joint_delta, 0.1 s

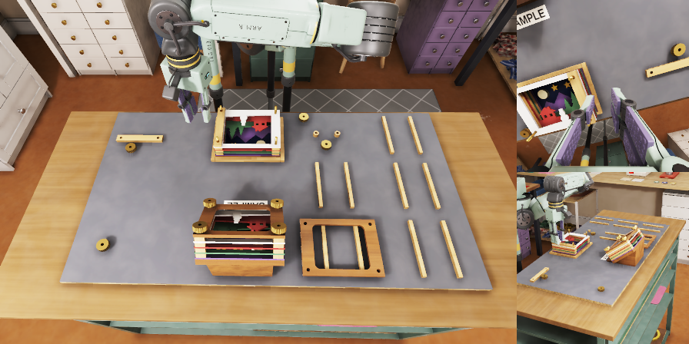R joints -34 113 61 126 55 98 -70, 479 -199 973, 0 0 -100, -51 -86 0, 28. Torso joints 577. Base. Camera 997 -160 1508, -52 10 -85, 22 98 -2

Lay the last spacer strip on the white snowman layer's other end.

R606477517467532522648500 B500500500
